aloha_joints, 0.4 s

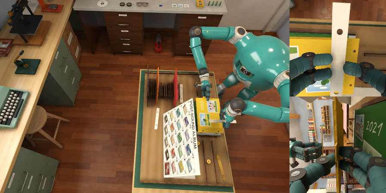R joints 120 56 -113 118 -57 -44 -35, 536 71 898, 49 87 -1, 1 -2 -100, 0, tips 0 -8 145, 12 8 146, -12 7 146. L joints 131 69 -85 80 -72 100 100, 575 257 956, -6 3 -100, 50 87 0, 14, tips 0 16 130, 12 -15 131, -12 -15 131. Torso joints 345. Base. Camera 1189 388 2002, -21 -43 -88, -89 45 0
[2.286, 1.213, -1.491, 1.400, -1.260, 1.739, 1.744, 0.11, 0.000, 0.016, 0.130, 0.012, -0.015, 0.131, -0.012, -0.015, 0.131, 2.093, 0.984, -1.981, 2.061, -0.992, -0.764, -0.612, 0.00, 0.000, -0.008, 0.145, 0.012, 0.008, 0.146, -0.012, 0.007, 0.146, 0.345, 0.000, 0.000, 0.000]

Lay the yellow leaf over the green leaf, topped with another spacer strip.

[2.286, 1.213, -1.491, 1.400, -1.260, 1.739, 1.744, 0.00, 0.000, 0.013, 0.128, 0.012, -0.012, 0.130, -0.012, -0.012, 0.129, 2.076, 0.978, -1.980, 2.055, -1.005, -0.773, -0.613, 0.00, 0.000, 0.016, 0.130, 0.012, -0.011, 0.136, -0.012, -0.011, 0.136, 0.345, 0.000, 0.000, 0.000]
